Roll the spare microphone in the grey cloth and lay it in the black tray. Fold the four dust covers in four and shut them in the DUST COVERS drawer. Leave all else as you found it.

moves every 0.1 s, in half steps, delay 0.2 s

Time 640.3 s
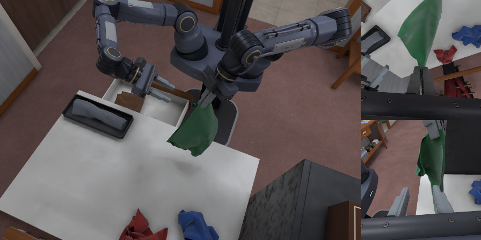C562 R503691374586547478475500403044e437674463 L526679356459588477550500413003e622634401

L503498501
hold
hold
hold
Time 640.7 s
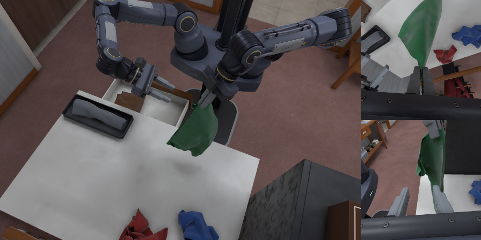C562 R503691374586547478475501403044e437674463 L526678356459588477550500413003e622634401

hold
hold
hold
hold
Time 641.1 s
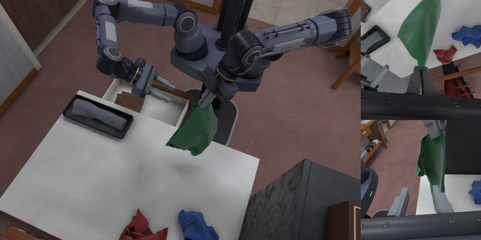C562 R503691374586547478475501403044e437674463 L526678356459588477550500413003e622634401

hold
hold
hold
hold
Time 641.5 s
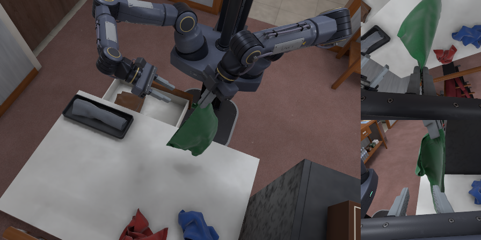C562 R503691374586547478475501403044e437674463 L526678356459588477550500413003e622634401

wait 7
R504500500501500502500
R522504496500496506500
R539508491502492510497
R551512488503490512500
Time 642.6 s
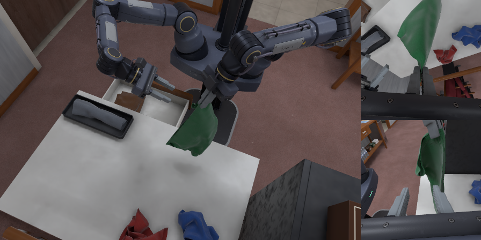C562 R504691374585548479476500403044e438673462 L526678356460588477550500413003e622634401

R551512488503488514500
R549510489501488514500
R546510491501490513500
R532506494
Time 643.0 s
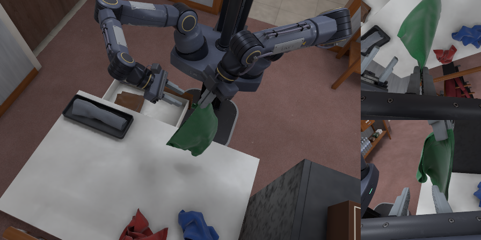C562 R514694371582556487484500401041e442670453 L526678356460588477550500413003e622634401

R512502497501498502500
hold
hold
hold
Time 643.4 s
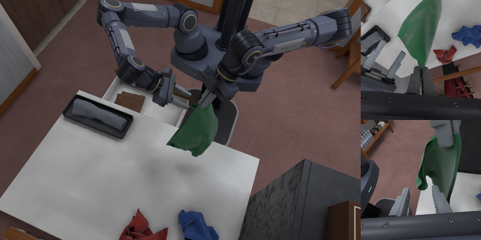C562 R518695370580559490487501401041e445670449 L526678356459588477550500413003e622634401

hold
hold
R501498504
hold
R501498502
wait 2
R513508501500500500497
R526516501500500500495e501512487
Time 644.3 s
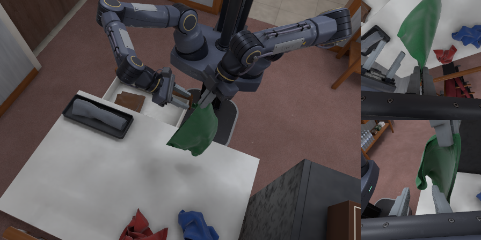C562 R518695370580559490487501401041e444670449 L526678356459588477550500413003e622634401

R533522498
R533522498498500501496
R532522498
R532518500
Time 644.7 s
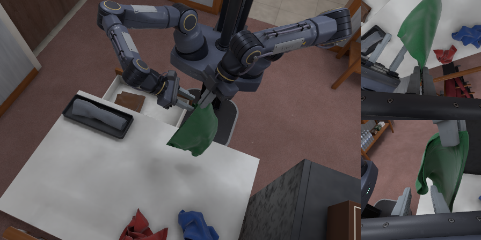C562 R523699369580559490487500401033e445671447 L526678356459588477550500413003e622634401

R522510500
hold
R501500502
hold
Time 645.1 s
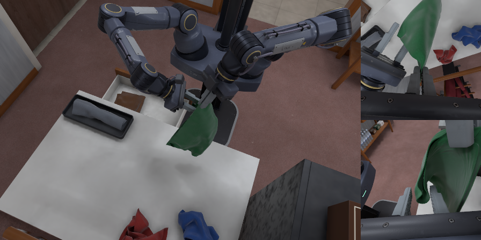C562 R527702369580559490487500401033e446672445 L526678356459588477550500413003e622634401

R501500502500500500467
hold
R501498502
hold
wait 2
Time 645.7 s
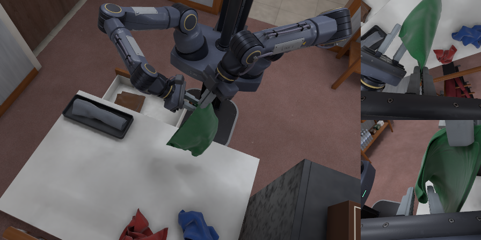C562 R527702369580559490487500401009e446672445 L526678356459588477550500413003e622634401

hold
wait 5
R500498504501502504500 L505500502502488499500
R498498505501502508500 L509500505503474497500
R498496507502502510500 L511500506504468494500
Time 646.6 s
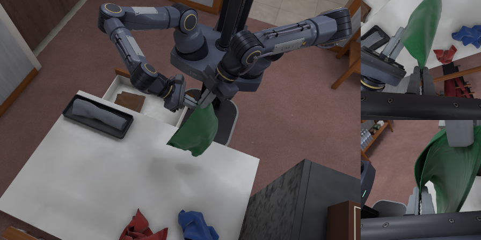C562 R527702369580559490487500401003e446672445 L527679356460589476552501415003e622633401

R498494507502502510500 L510500505506468493500
R498494505502504510500 L512502502507468495500
R498494505502504510500 L512502504506468493500
R498494505502502510500 L513502506504468494500
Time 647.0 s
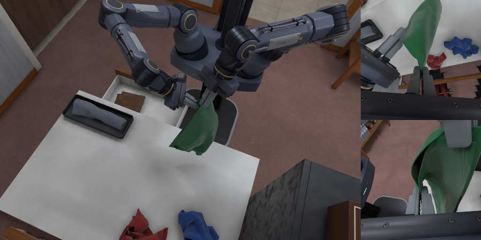C562 R526701369575565489485501401003e447667446 L529679356470591472570502429003e619632403

R498494505500502511500 L513502506504466494500
R497494503500502511500 L512502504504468494500
R497492503502504510500 L512502504507468495500
R495490504503504512500 L512504504509466496500
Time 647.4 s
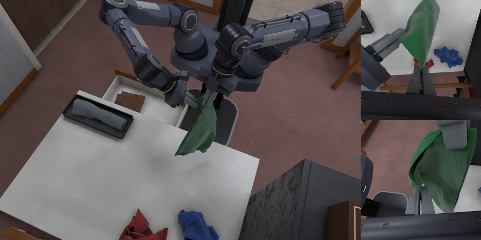C562 R526700370570570488483500401003e449663447 L531680357480593469585500447003e615631404

R493492505503504512500 L512504504510464498500
R493490505503504514500 L512504504510464498500
R495490504503504514500 L512506504508464499500
R495488504502504516500 L512506504510464498500
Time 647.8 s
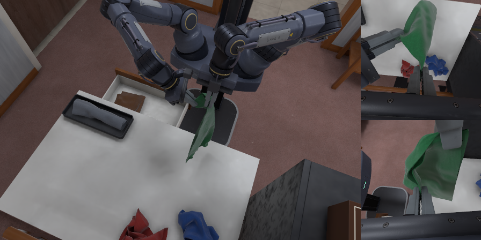C562 R524699371564576488480501402003e452658448 L533681357489595472595502470003e612631403

R493488505502504516500 L512504504510464498500
R493488503503504514500 L514506503510462498500e489508487
R493488503503504514500 L515506505508464499500
R493488505503504514500 L514506503511464500500
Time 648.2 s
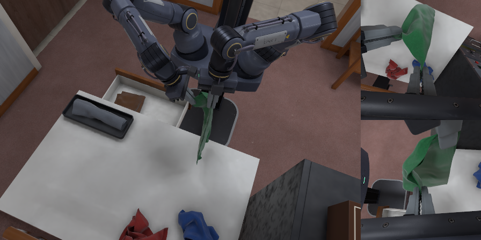C562 R523696371555583488477501403003e456653448 L535682358497597477600502496003e609631402

R493486505504504516500 L513504506511464500500
R493486505503504514500 L512506504510462498500
R495488504503504514500 L512506504508464499500
R493490505503504514500 L510506505510464503500
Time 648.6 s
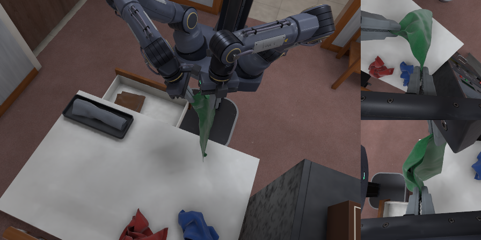C562 R521694371546588489475501403003e459649448 L538684358503599484598501522003e607632401

R495488504503504514500 L510502505509464505500
R494488502503506514500 L510502505507464508500
R493490503503504514500 L510504505507466508500
R493490503504504511500 L510504505507466506500
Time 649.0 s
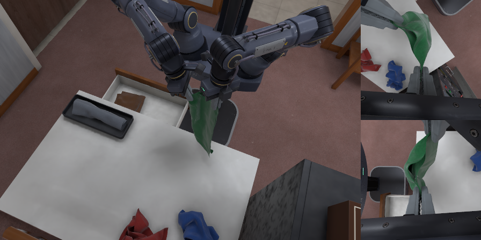C562 R519692372537592489471501404003e463646448 L540685358503600491589502546003e607632401

R493490503504504511500 L510504505507466506500
R494490502504504511500 L510502503507466508500
R494490500503504512500 L510502503507464508500
R494490500503504514500 L510502503507464508500
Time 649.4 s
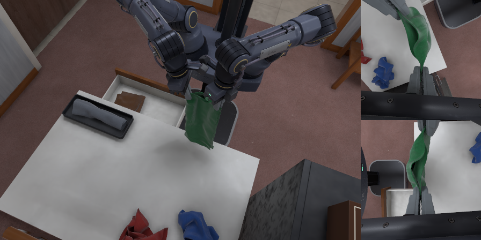C562 R518690372529595491469501405003e466644447 L541686359500600496575503566003e609632401

R492490501503504514500 L509502505507466506500
R494490500503504512500 L510502505509466505500
R492492501504504511500 L510502503509466505500
R492492501504506511500 L510504503507466508500
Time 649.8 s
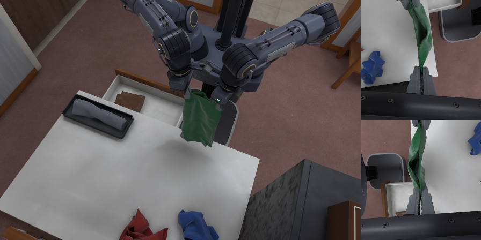C562 R516688371520598493466500406003e469642445 L543686359495600501556502583003e611631402

R490492502504506511500 L512502502507468506500
R493494503504504509500 L511500500503478503500
R493496503 L508500499
hold
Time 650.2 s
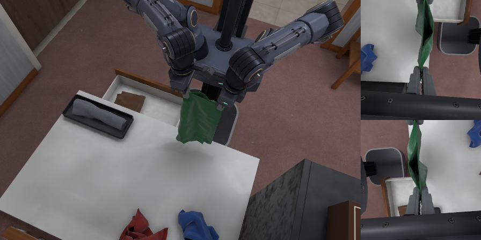C562 R516687371514599495463501407003e472641443 L544687360489599505538500592003e613630404

hold
hold
hold
hold
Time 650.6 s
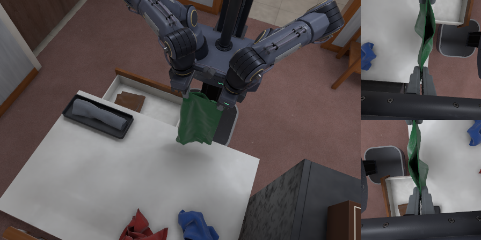C562 R515687371513599495463501407003e473641443 L544687360489599505538500593003e614630404

hold
hold
hold
hold
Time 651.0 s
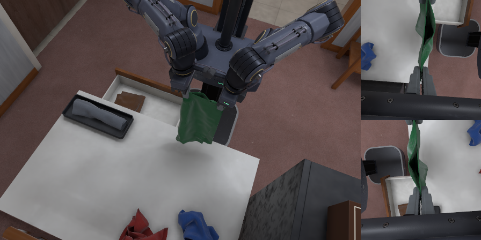C562 R515687371513599495463501407003e473641443 L544687360489599505538500593003e614630404

hold
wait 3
B500499500
B500491500
B500478500
